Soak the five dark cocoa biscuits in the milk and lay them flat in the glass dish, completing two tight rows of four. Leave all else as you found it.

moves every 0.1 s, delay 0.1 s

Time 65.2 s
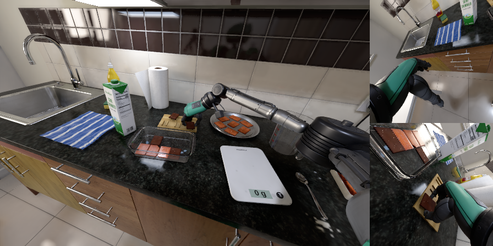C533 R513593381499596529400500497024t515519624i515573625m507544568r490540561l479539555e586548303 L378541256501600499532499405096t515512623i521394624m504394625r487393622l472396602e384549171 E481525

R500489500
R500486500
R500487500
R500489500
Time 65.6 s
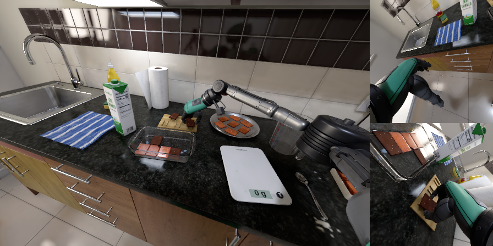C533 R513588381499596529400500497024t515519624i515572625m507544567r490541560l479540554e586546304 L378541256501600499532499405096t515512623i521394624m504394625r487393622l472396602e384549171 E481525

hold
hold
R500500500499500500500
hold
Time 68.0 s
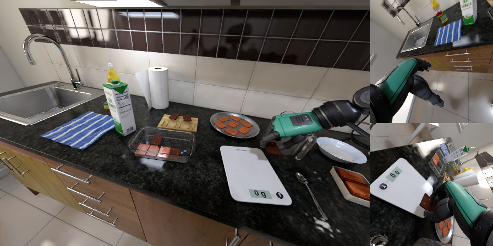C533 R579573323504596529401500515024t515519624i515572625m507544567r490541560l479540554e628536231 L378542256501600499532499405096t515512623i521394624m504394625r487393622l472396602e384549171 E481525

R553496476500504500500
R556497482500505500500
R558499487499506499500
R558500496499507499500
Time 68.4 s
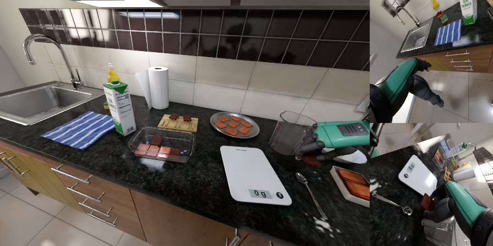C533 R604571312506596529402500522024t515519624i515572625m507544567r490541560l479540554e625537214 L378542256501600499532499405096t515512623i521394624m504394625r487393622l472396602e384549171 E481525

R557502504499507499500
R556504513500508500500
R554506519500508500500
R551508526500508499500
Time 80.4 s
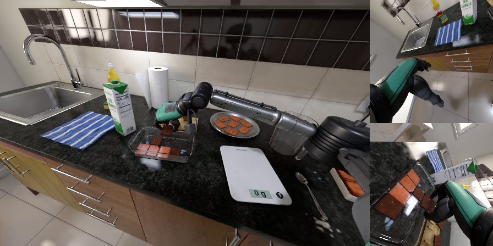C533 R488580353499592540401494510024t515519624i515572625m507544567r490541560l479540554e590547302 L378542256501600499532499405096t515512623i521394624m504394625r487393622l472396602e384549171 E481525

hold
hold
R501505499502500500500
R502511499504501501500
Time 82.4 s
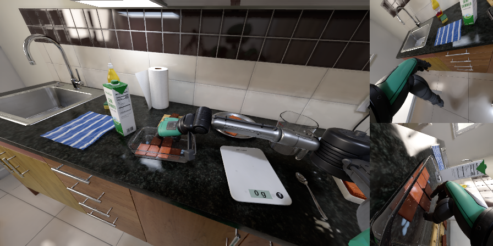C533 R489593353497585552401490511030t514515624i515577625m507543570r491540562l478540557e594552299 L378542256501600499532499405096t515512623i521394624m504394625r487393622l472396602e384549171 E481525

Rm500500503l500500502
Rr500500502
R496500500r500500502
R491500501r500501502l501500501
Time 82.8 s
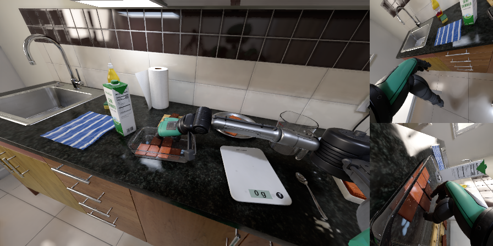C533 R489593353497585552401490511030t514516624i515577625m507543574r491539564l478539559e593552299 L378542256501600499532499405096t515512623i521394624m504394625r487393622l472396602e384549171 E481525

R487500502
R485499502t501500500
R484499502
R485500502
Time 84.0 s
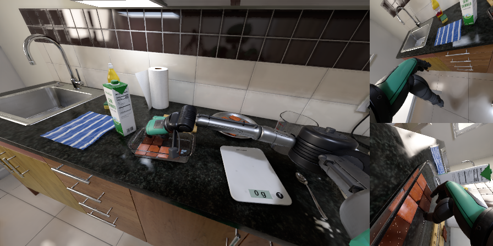C533 R478593354497585552401490511030t515516624i515577625m507543574r491540566l479540560e584554304 L378542256501600499532499405096t515512623i521394624m504394625r487393622l472396602e384549171 E481525

R500483500500500498500t500499500i500502500
R500471501500500496500t500498500e495483505
R501464505499501496500
R506471524498503497500
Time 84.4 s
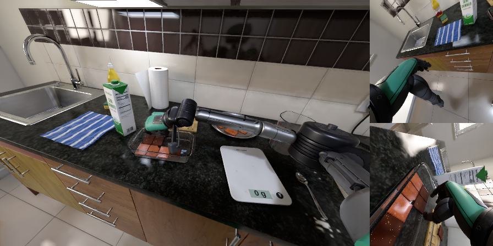C533 R478585355500586552401494511031t515515624i515579625m507543574r491540566l479540560e582548305 L378542256501600499532499405096t515512623i521394624m504394625r487393622l472396602e384549171 E481525

R512484543497504499500
R516497555496505499500
R517504558495506500500
R516507559493507500500
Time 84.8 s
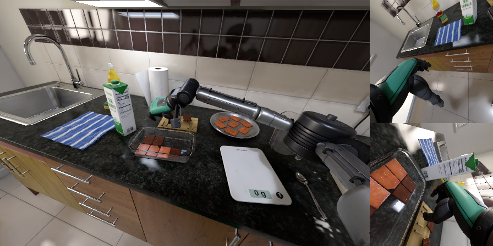C533 R482579369505588548401496516032t515514624i515579625m507543574r491540566l479540560e579546307 L378542256501600500532499405096t515512623i521394624m504394625r487393622l472396602e384549171 E481525

R515509558492508500500
R514509555492510500500
R514510550493512500500
R511508537495511500500
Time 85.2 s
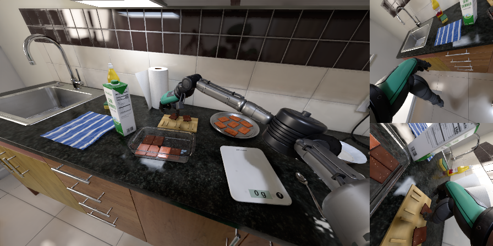C533 R489583392509593536404499528032t515514624i515579625m507543574r491540566l479540560e565546310 L378542256501600500532499405096t515512623i521394624m504394625r487393622l472396602e384549171 E481525

R507505523498508500500
R503502511
hold
hold
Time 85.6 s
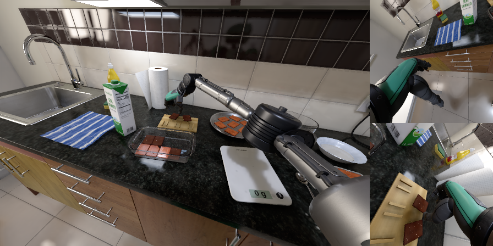C533 R492585403513595530408500538032t515514624i515579625m507543574r491540566l479540560e553545311 L378542256501600499532499405096t515512623i521394624m504394625r487393622l472396602e385549171 E481525

hold
hold
hold
hold
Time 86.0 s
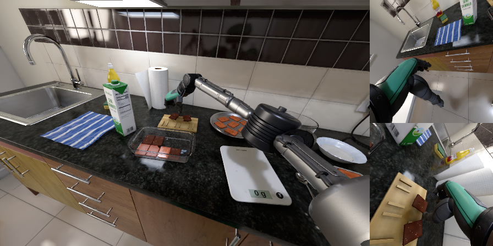C533 R492585403513594530408500538032t515514624i515579625m507543574r491540566l479540560e553545311 L378542256501600499532499405096t515512623i521394624m504394625r487393622l472396602e384549171 E481525

R501505499500499500500
R501509498500498500500
R501513497
R501514498500499500500
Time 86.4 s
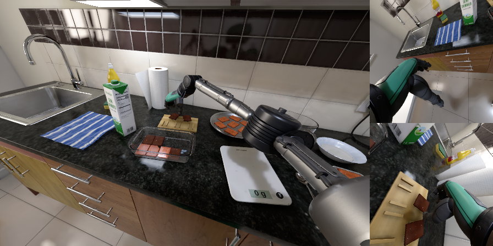C533 R493587402513594531407500537032t515514624i515579625m507543574r491540566l479540560e554546311 L378542256501600499532499405096t515512623i521394624m504394625r487393622l472396602e384549171 E481525

R501513499e503503500
R500510500
R500505500
hold
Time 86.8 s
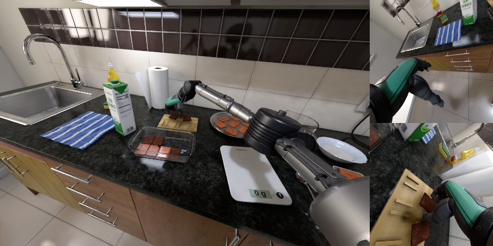C533 R493593402512594531407500536032t515514624i515579625m507543574r491540566l479540560e555548310 L378541256501600499532499405096t515512623i521394624m504394625r487393622l472396602e384549171 E481525

hold
Rt500503500i500497500
Rt500505500i500495500
Rt500505500
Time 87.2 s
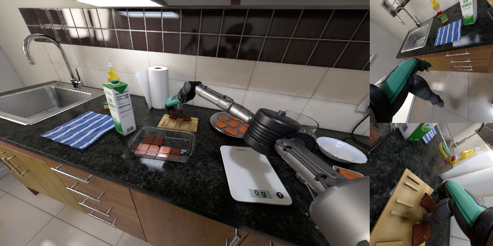C533 R493593402512594531407500536030t515515624i515578625m507543574r491540566l479540560e555548310 L378541256501600500532499405096t515512623i521394624m504394625r487393622l472396602e384549171 E481525

Rt500505500i500495500
Rt500502500i501498500
Rt500505499i501495499m500500497r499500497l500500498
hold
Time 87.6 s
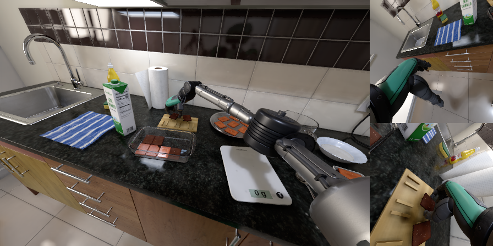C533 R493593402512594531407500536025t515519625i515574625m507543574r491540566l479540560e555548310 L378541256501600499532499405096t515512623i521394624m504394625r487393622l472396602e384549171 E481525

Rt500506499i500494499m500500497l500500497
Ri500495500m500500497r500500497
Rm500500497l500500498
Rm500500497r500500497l500501498
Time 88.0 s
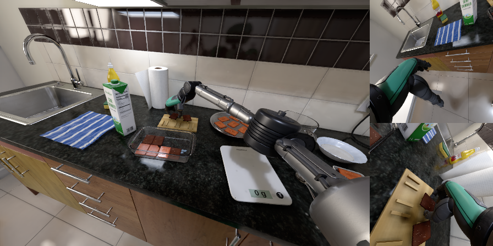C533 R493593402512594531407500536024t515520624i515573625m507543570r490540562l479540556e555548310 L378541256501600499532499405096t515512623i521394624m504394625r487393622l472396602e384549171 E481525

R500497500m500500497r500501498l500501498
R500493500
R500488500
R500486499
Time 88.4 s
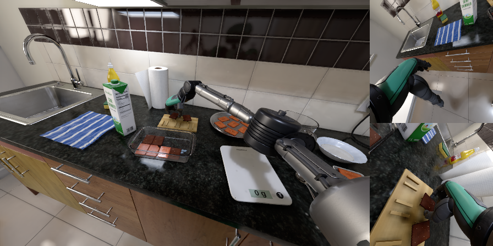C533 R493592402512594531407500536024t515520624i515573625m507543567r490541560l478541554e555547310 L378541256501600499532499405096t515512623i521394624m504394625r487393622l472396602e384549171 E481525

R500486499
R500489500
hold
R500498500
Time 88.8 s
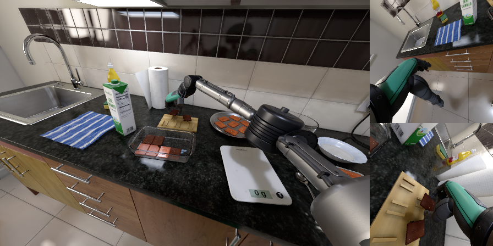C533 R493586402512594531407500536024t515520624i515573625m507543566r490541560l478541554e555545311 L378541256501600499532499405096t515512623i521394624m504394625r487393622l472396602e384549171 E481525

hold
hold
R504494497
R509488492
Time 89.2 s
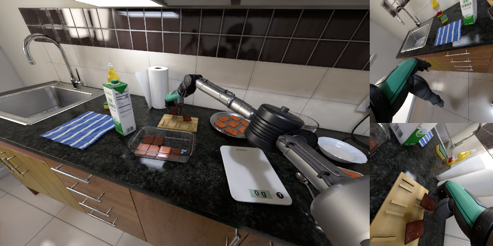C533 R493586402512594531407500536024t515520624i515573625m507543566r490541560l478541554e556545311 L378541256501600499532499405096t515512623i521394624m504394625r487393622l472396602e384549171 E481525

R520483481
R531482471
R539484464e561497486
R541486460499499500500e559497481
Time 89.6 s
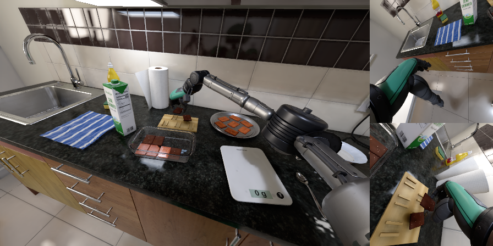C533 R502579393512594531407500536024t515520624i515573625m507543566r490541560l478541554e576544307 L378542256501600499532499405096t515512623i521394624m504394625r487393622l472396602e385549171 E481525

R541489459499498500500e556497476
R541491459499498500500
R541491459499498500500
R542492458499497500500
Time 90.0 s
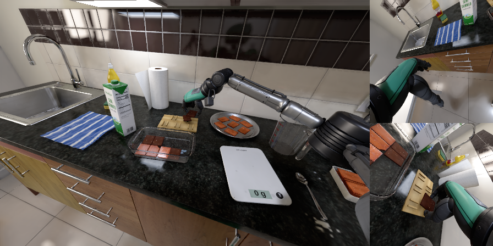C533 R519575377512594532406500535024t515520624i515573625m507543566r490541560l478541554e598543297 L378542256501600499532499405096t515512623i521394624m504394625r487393622l472396602e384549171 E481525

R542492458499497500500
R542493459499497499500
R542493459499496499500
R542494459498496500500
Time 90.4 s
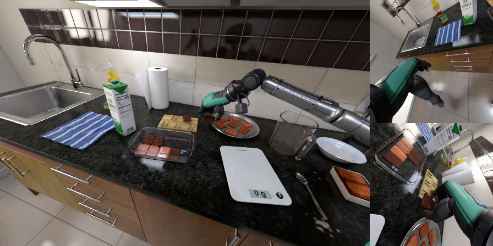C533 R536572360511594533405500531024t515520624i515573625m507543566r490541560l478541554e615541279 L377542256501600499532499405096t515512623i521394624m504394625r487393622l472396602e384549171 E481525

R543494460499496500500
R543494460499496499500t501505500m500501500r500501499l501500499
R543494461499496499500e519491445
R544495461499496500500e514495443
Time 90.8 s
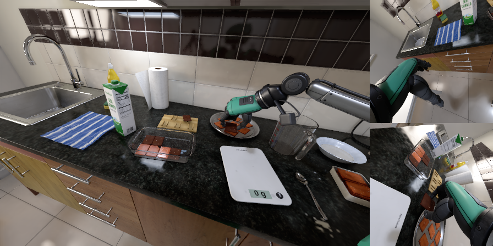C533 R553569343509594533403500525024t515520624i515573625m507544566r490541559l479541554e626536257 L377542256501600499532499405096t515512623i521394624m504394625r487393622l472396602e384549171 E481525

R545495462499496500500e509499444
R546495463499496500500
R547496465499497500500
R548497466499497499500
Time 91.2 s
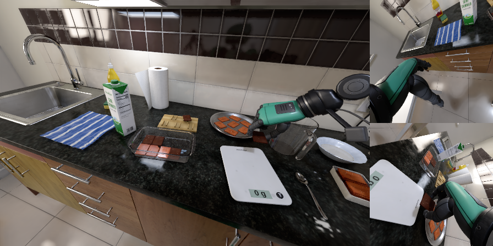C533 R572567327507594533402500520024t516520625i515573625m507544566r490542559l479541553e628536233 L378542256501600499532499405096t515512623i521394624m504394625r487393622l472396602e384549171 E481525

R549497468499497499500
R551498471
R553499474
R555501478
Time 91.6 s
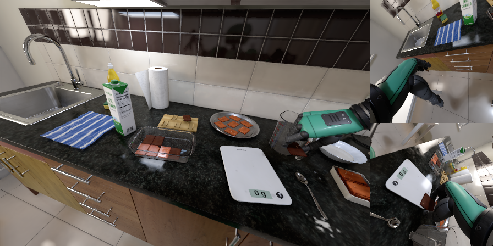C533 R592566314506594533401500517024t516520625i515573625m507544566r490542559l479541553e625538216 L378542256501600499532499405096t515512623i521394624m504394625r487393622l472396602e384549171 E481525

R557502484500502500500
R558504491500504499500
R558506500499507499500
R557509509499509499500
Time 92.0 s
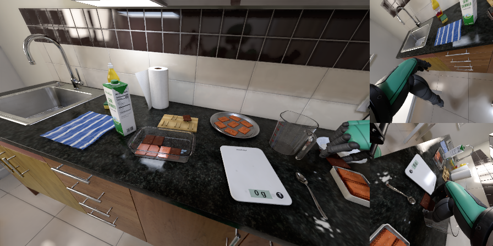C533 R612566308506594533402500519024t516520625i515573625m507544566r490542559l479541553e624540212 L378542256501600500532499405096t515512623i521394624m504394625r487393622l472396602e384549171 E481525

R554511518500512500500
R552512525500515499500
R548513532500517499500
R544514536500517499500
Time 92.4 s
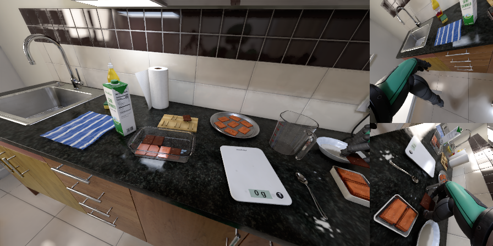C533 R637571315512595530407500538024t516520625i515573625m507544566r490542559l479541553e626539221 L378541256501600500532499405096t515512623i521394624m504394625r487393622l472396602e384549171 E481525

R539514539500518499500
R536513540501518499500
R532513539501517499500
R527515536501516499500
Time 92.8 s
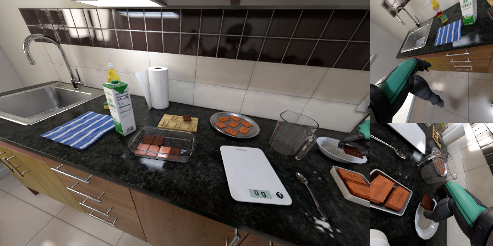C533 R653577331519595526419500559024t516520625i515573625m507544566r490542559l479541553e628538235 L378542256501600500532499405096t515512623i521394624m504394625r487393622l472396602e384549171 E481525

R520521529500513499500
R514527520500509500500
R507526510
R503522504501502499500
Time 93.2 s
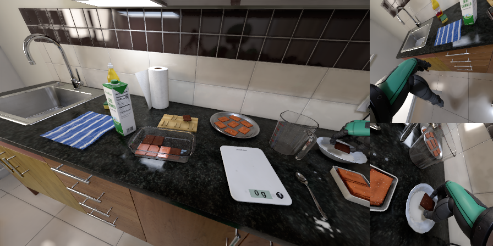C533 R661587341523595522430500571024t516520625i515573625m507544566r490542559l479541553e628539243 L378542256501600499532499405096t515512623i521394624m504394625r487393622l472396602e384549171 E481525

R500518501
R500514500
R500507500t500507499i501493499
R500502500
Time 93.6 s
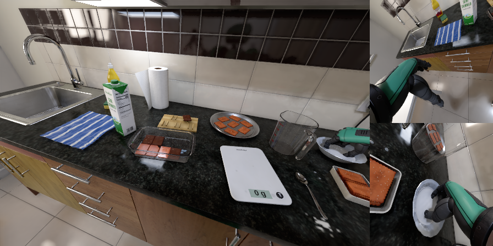C533 R661594341524594523430501572024t516520625i515573625m507544566r490542559l479541553e628540244 L378542256501600500532499405096t515512623i521394624m504394625r487393622l472396602e384549171 E481525

hold
hold
hold
hold
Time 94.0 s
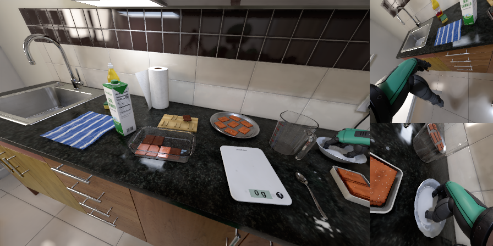C533 R661594341524594523430501572024t515520625i515573625m507544566r490542559l479541553e628540243 L378542256501600499532499405096t515512623i521394624m504394625r487393622l472396602e384549171 E481525

Rt500506499
R500501501i500494499
Rl500500501
hold
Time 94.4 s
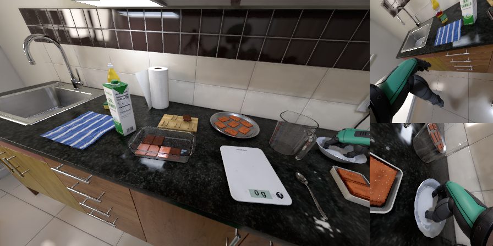C533 R661594342524594523430501572024t515520625i515573625m507544566r490542559l479541553e628540244 L378542256501600500532499405096t515512623i521394624m504394625r487393622l472396602e384549171 E481525

hold
hold
hold
hold
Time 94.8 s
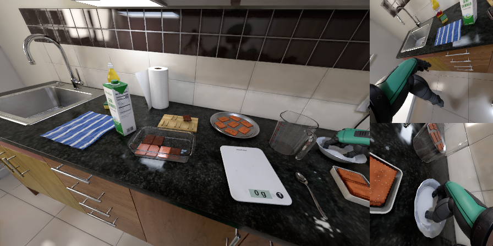C533 R661594342524594523430501572024t515520625i515573625m507544566r490542559l478541554e628540244 L378542256501600500532499405096t515512623i521394624m504394625r487393622l472396602e384549171 E481525

hold
hold
hold
hold
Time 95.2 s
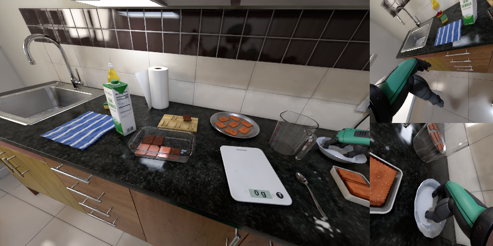C533 R661594342524594523430501572024t515520625i515573625m507544566r490542559l478541554e628540244 L378542256501600500532499405096t515512623i521394624m504394625r487393622l472396602e384549171 E481525

hold
hold
hold
hold
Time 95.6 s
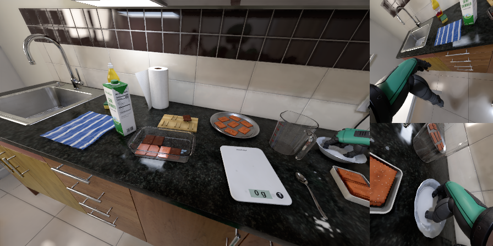C533 R661594342524594523430501572024t515520625i515573625m507544566r490542559l478541554e628540244 L378542256501600500532499405096t515512623i521394624m504394625r487393622l472396602e384549171 E481525

hold
hold
hold
hold
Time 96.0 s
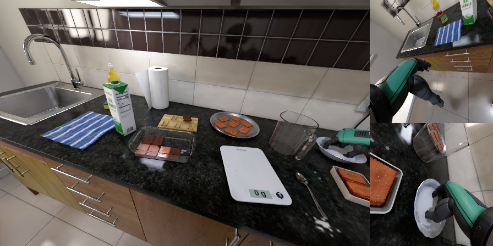C533 R661594342524594523430501572024t515520625i515573625m507544566r490542559l478541554e628540244 L378542256501600500532499405096t515512623i521394624m504394625r487393622l472396602e384549171 E481525

hold
hold
hold
hold
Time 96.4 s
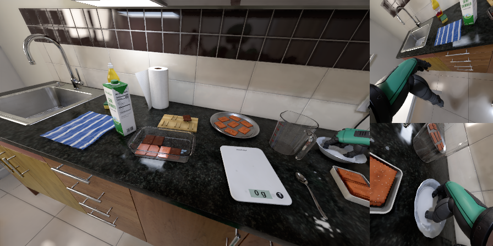C533 R661594342524594523430501572024t515520625i515573625m507544566r490542559l478541554e628540244 L378542256501600500532499405096t515512623i521394624m504394625r487393622l472396602e384549171 E481525

hold
hold
hold
hold
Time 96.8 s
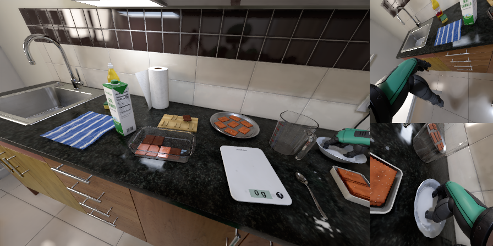C533 R661594342524594523430501572024t515520625i515573625m507544566r490542559l478541554e628540244 L378542256501600500532499405096t515512623i521394624m504394625r487393622l472396602e384549171 E481525

hold
hold
hold
hold
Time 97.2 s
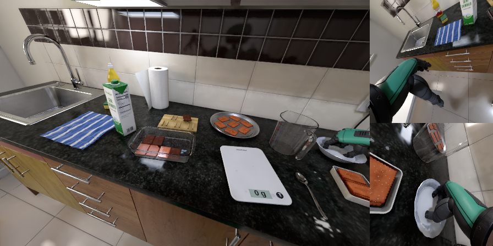C533 R661594342524594523430501572024t515520625i515573625m507544566r490542559l478541554e628540244 L378542256501600500532499405096t515512623i521394624m504394625r487393622l472396602e384549171 E481525

hold
hold
R500499500
R500496500
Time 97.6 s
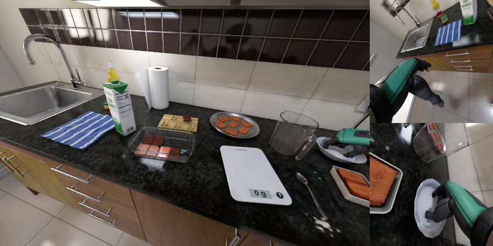C533 R661594342524594523430501572024t515520625i515573625m507544566r490542559l478541554e628540244 L378542256501600500532499405096t515512623i521394624m504394625r487393622l472396602e384549171 E481525

R500494500
R500493500
R500494500
R500494500
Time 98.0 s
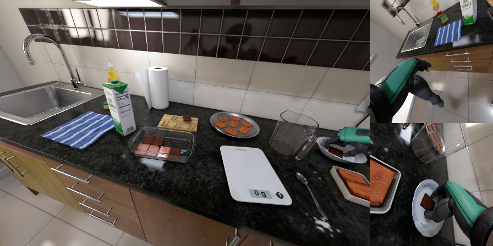C533 R661591342524594523430500572024t515520625i515573625m507544566r490542559l478541554e628539243 L378542256501600499532499405096t515512623i521394624m504394625r487393622l472396602e384549171 E481525

R500493500
R500493500
R500494500
R500494500
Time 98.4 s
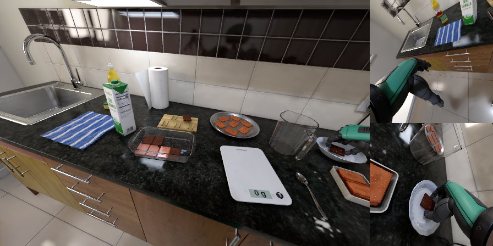C533 R661589342524594523430501572024t515520625i515573625m507544566r490542559l478541554e628539243 L378541256501600499532499405096t515512623i521394624m504394625r487393622l472396602e384549171 E481525

R500493500
R500493500
R500494500
R500494500
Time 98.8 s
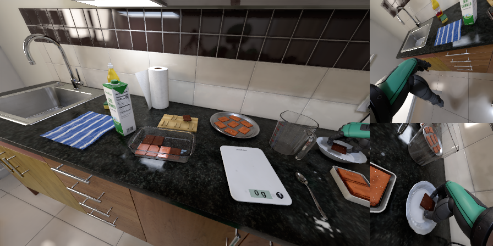C533 R661586342524594523430501572024t515520625i515573625m507544566r490542559l478541554e628539243 L378542256501600499532499405096t515512623i521394624m504394625r487393622l472396602e384549171 E481525

R500493500
R500493499
R499491498500499500500
R497488495500497500500
